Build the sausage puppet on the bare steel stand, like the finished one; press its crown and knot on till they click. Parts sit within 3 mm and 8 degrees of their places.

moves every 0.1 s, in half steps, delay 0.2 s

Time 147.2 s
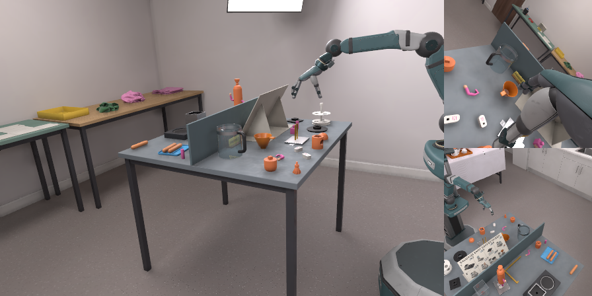C518 R595563622500600500407500536096t515488623i521606624m504606625e706514583

hold
Rm500498500
Ri498500500m500481499
Ri496500500m500456485
Ri495500500m501445462
Rm502459456
Ri498500500m502483469
Rm501496487
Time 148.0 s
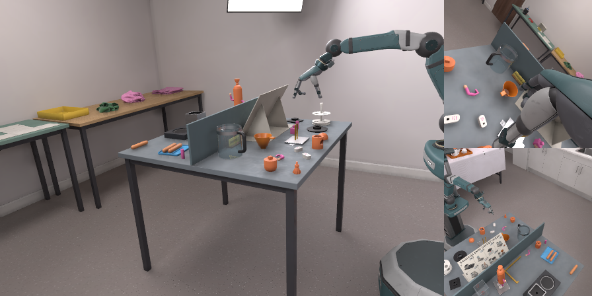C518 R595563622500600500407500536076t515488623i517605624m505552599e706514583

Rm500499494
Rt500501500i499499500m500500496
R505510494501494496500t500511501i499489501m500500497
R510524485503486487500t500514501
R518542473507474477500t500515501i500486501
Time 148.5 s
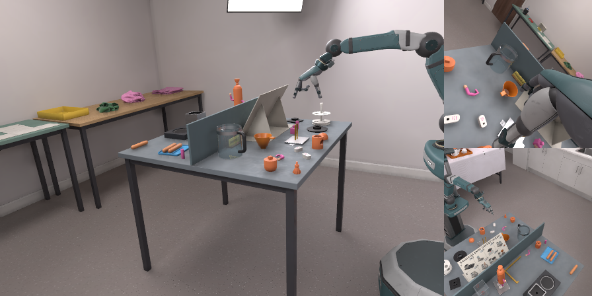C518 R595564622500600500406500535070t515489623i515604624m506544575e706514583

R526560464508464470500t500513500i501487500
R531568458507458464500t500513500i501487500
R533570457506456463500t500513500i500488500
R533570457503456466500t500512500i500489500
R532570454502454467500t501512499i501487499m500500498
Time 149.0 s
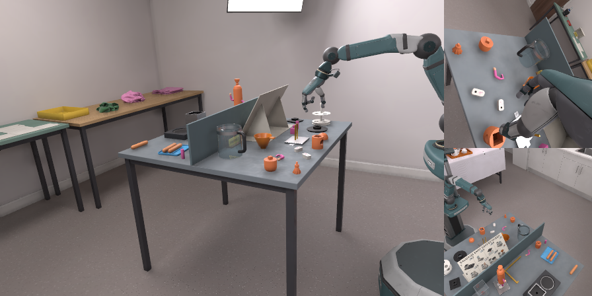C518 R603578613525596511403524506037t515511624i516582625m506544575e703515583

R532568454502452467500t500501500i500496500m500500499
R534568455499452467500t500500499i500497500
R534568458498452469500t501517496i502482496m500500499
R533568457497452470500t500501500i500502500m500500501
R533566457497452470500i499506501
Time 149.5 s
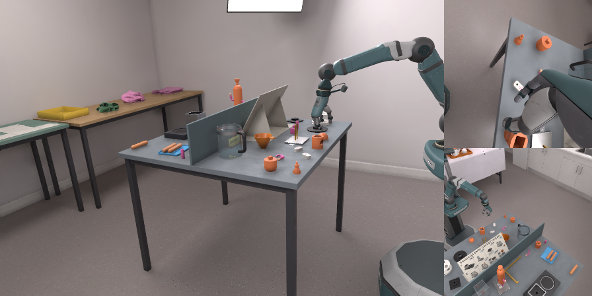C518 R613597602544585529422552466021t515521624i516570625m506544573e697518581

R536566459494454471500t499491502i498511502
R529556467494460476500
R520540477495472482500
R513522488496484489500
hold
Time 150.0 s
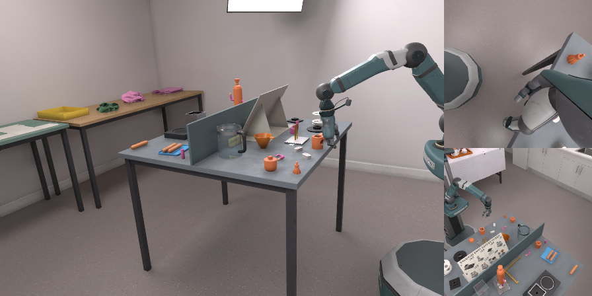C518 R622613592548575545458565437022t515521624i515572626m506544574e689523578

hold
R499500502
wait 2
R500498500
R500494500
R500486500e500484500
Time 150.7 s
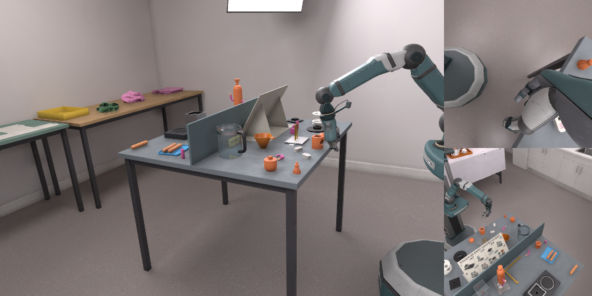C518 R623615591549574547463566435022t515521624i515572626m506544574e687524578

R500476500e500472500
R500468500e500464500
R500460500e500460500
R500452500e503456500
R500448500e503456500
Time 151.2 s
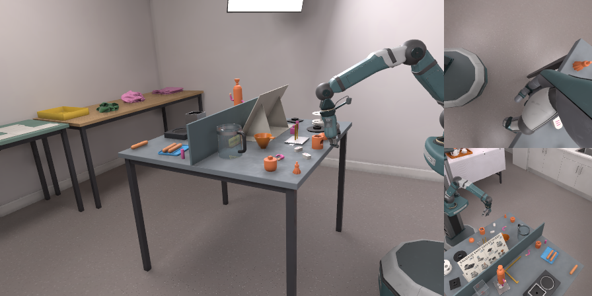C518 R623610591549574547463566435022t515521624i515572626m506544574e687519578

R500450500e503456500
R500456500e500458500
R502460501e500460500
R502460501e500460500
R500462500e500460500
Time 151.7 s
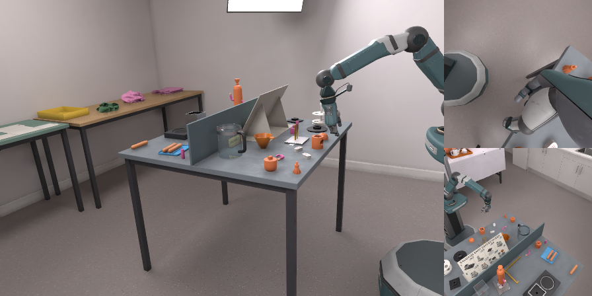C518 R623596591549574547462566435022t515521624i515572626m506544574e687507578

R500460500e500460500
R500460500e500460500
R500458500e500460500
R500460500e500460500
R500460500e500460500
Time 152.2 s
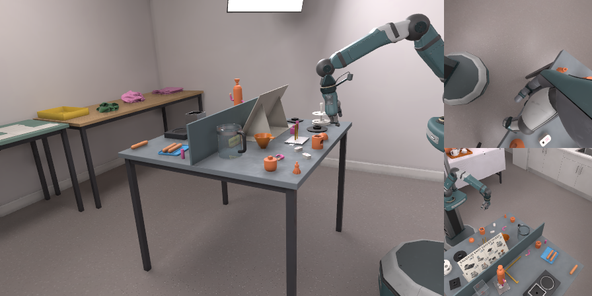C518 R623585591549574547463566435022t515521624i515572626m506544574e687496578

R500462500e500460500
R500460500e500460500
R500460500e500460500
R500460500e500460500
R500462500e500460500
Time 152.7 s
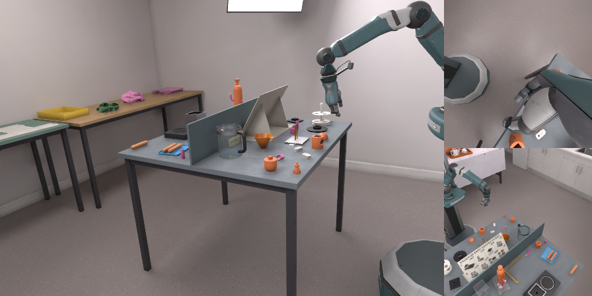C518 R623574591549574547463566435022t515521624i515572626m506544574e687485578

R500460500e500460500
R500460500e500460500
R500460500e500460500
R502462501e500460500
R502464501e500460500
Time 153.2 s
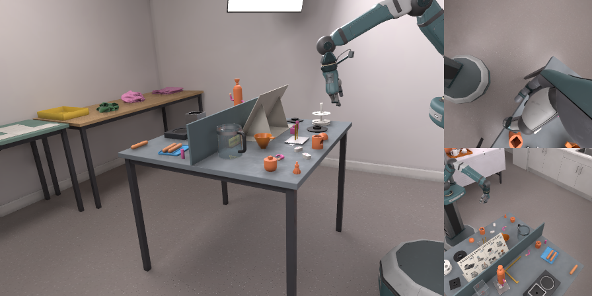C518 R623563591549574547463566435022t515521624i515572626m506544574e687473578

R500468500e497462500
R500478500e497468500
R500488500e498482499
hold
hold
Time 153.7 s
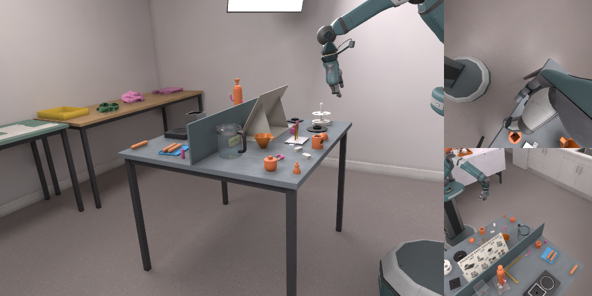C518 R623554591549574547463566435022t515521624i515572626m506544574e687463578

hold
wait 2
B505500497
B516500492
B530500485
B542499478
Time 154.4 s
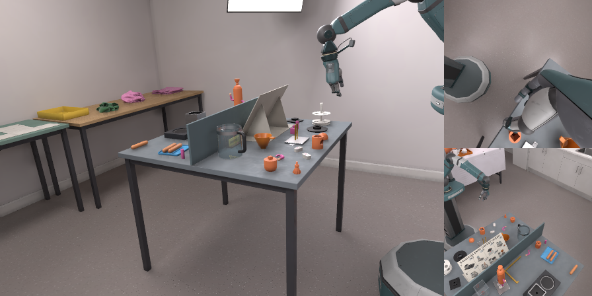C518 R623553592549574547462566435022t515521624i515572626m506544574e686463578

B551499473
B557498471
B560498469
B561498470
B558499472
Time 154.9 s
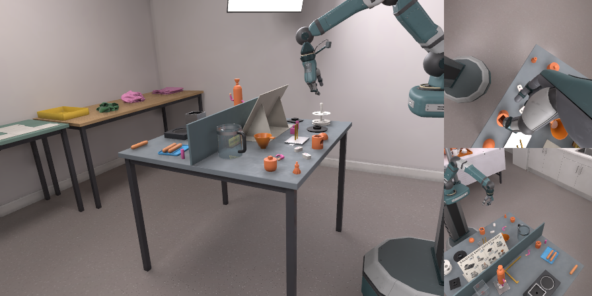C518 R603554612553574542457566438022t515521624i515572626m506544574e666463593

B552499474
B543499477
B532499483
B519500491
hold
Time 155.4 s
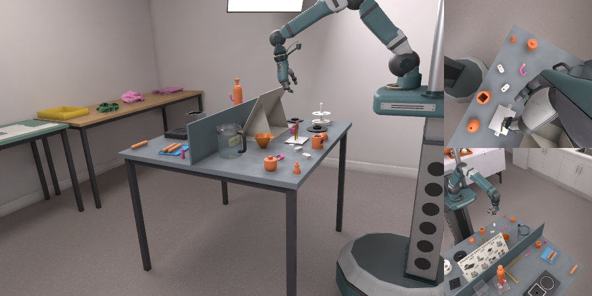C518 R581554640557574536451566443022t515521624i515572626m506544574e642463614

hold
hold
hold
hold
hold
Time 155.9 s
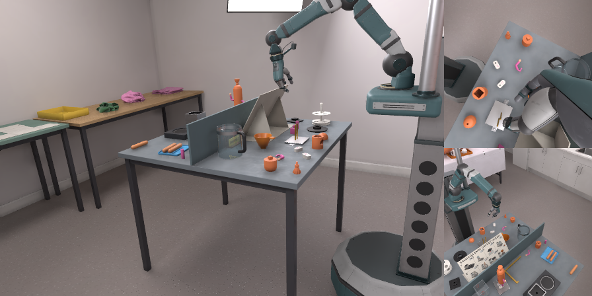C518 R579553644557574535450566444022t515521624i515572626m506544574e638463617

hold
hold
R500518494497490495500
R502538489492478488500
R501560480487468481500
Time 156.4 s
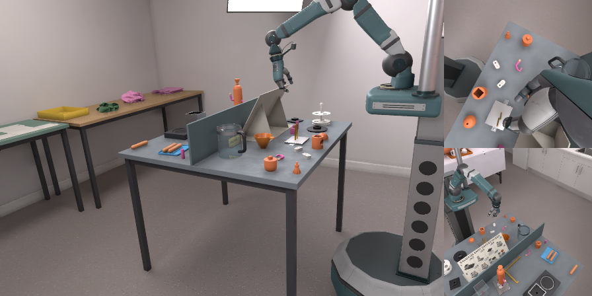C518 R578554644557574535450566444022t515521624i515572626m506544574e638463617

R504576474483460477500
R504584474479456476500
R505584473477456475500
R504584474476456476500
R505584476473458476500
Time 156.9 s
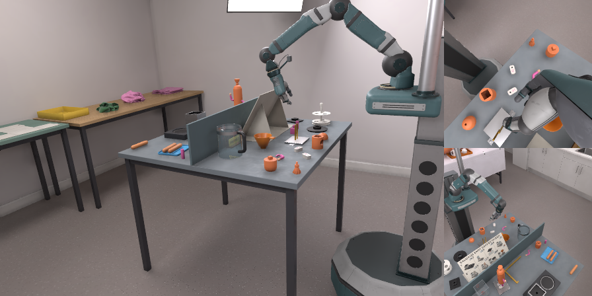C518 R579571639558569544483563424022t515521624i515572626m506544574e625473618

R505584476473460476500
R505586473471460475500
R505586473469462475500
R505586476467462477500
R504584477466466475500
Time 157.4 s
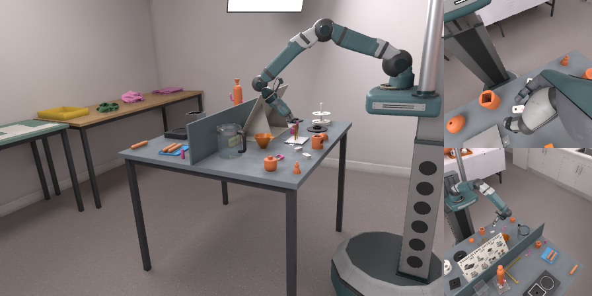C518 R580594631555567550529540413022t515521624i515572626m506544574e610495616

R504580477467468477500
R503562481473476482500
R503542487482486487500
R501520493491492495500
R500506497
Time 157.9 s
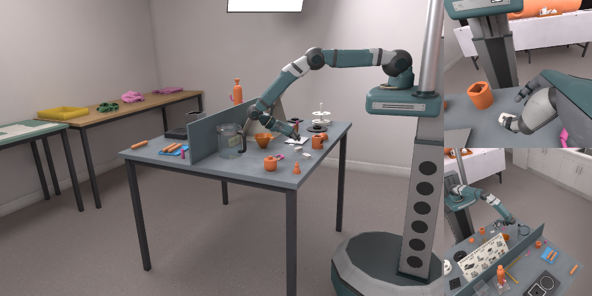C518 R581616625555570546560504420022t515521624i515572626m506544574e601524613

hold
hold
hold
hold
R505518504501502498500
R509536508
